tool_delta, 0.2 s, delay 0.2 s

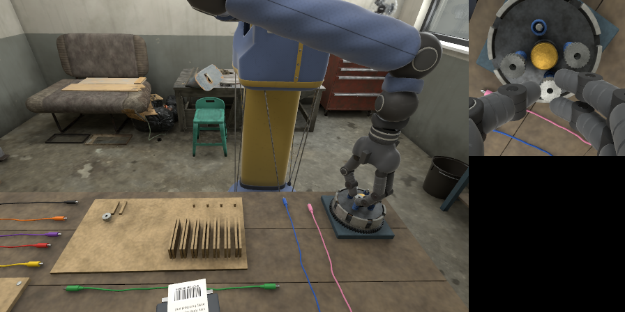R 351 462 490, 0 100 -1, 48 -1 -88, 10, tips 0 -18 176, 15 17 178, -15 14 177. Base. Camera 579, 1 57 82, 100 -1 0

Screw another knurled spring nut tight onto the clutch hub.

R499500496500500498490t500500500i500500499m500499500 B500500500
